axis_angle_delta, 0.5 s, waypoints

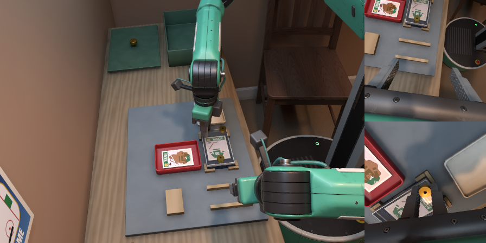R 543 123 849, 0 0 -100, -47 -88 0, 19. L 494 426 976, -3 -61 -79, -100 6 -1, 90. Camera 681 830 1603, -7 -71 -70, -99 15 -6

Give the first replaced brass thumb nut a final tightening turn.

right position: 0.0 -0.2 0.0; rotation: -0.55 -0.21 -0.81 0.4; gripper: 3.2
left position: 0.0 -0.1 0.0
